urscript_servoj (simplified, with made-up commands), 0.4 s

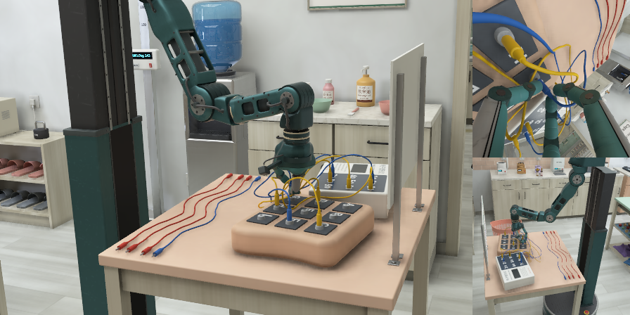R joints 17 23 81 1 -105 -134, 446 -42 117, -30 58 -76, -34 67 65, 15, tips 0 -24 153, 10 6 153, -10 6 153. Torso joints 794. Base. Camera 912 -1449 552, -39 89 -24, 92 39 -4
servoj([0.3049, 0.4057, 1.4088, 0.0124, -1.8241, -2.3421])
rq_move(229)
set_thumb([0.000, -0.024, 0.153])
set_index([0.010, 0.006, 0.153])
set_middle([-0.010, 0.006, 0.153])
set_torso([0.794])
set_base([0.000, 0.000, 0.0000])

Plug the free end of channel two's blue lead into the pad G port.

servoj([0.3044, 0.4050, 1.4094, 0.0133, -1.8247, -2.3414])
rq_move(255)
set_thumb([0.000, -0.023, 0.152])
set_index([0.004, 0.002, 0.153])
set_middle([-0.002, 0.001, 0.153])
set_base([0.000, 0.000, 0.0002])
